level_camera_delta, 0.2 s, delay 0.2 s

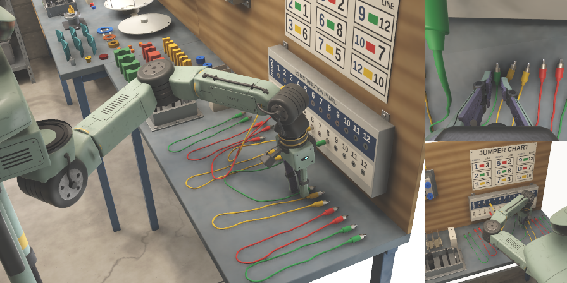R 144 809 964, 13 99 5, 39 0 -92, 18. Base. Camera 829, -5 56 83, 100 9 0

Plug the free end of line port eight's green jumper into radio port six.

R500503500500500500482 B500500500
